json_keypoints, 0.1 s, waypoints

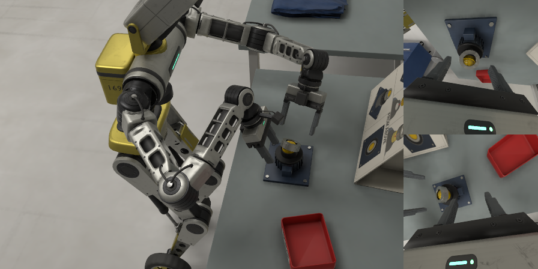R 441 -211 179, 41 -2 -91, -6 -100 0, 62. L 497 -64 132, -17 -49 -85, 96 -29 -2, 86. Base. Camera 596 -1172 1315, -24 64 -73, 97 24 -11
{"right": {"points": [392.5, -209.0, 288.8, 443.4, -170.3, 179.3, 438.8, -252.4, 179.0]}, "left": {"points": [517.1, -5.2, 234.4, 547.6, -80.0, 131.0, 446.0, -48.9, 133.1]}, "base": [0.0, 0.0, 0.000]}

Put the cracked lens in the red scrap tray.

{"right": {"points": [391.9, -209.9, 288.4, 443.7, -171.1, 179.2, 439.1, -253.3, 178.9]}, "left": {"points": [520.5, -4.5, 226.1, 543.9, -89.0, 128.4, 444.5, -51.7, 130.1]}, "base": [-0.3, 0.0, 0.000]}
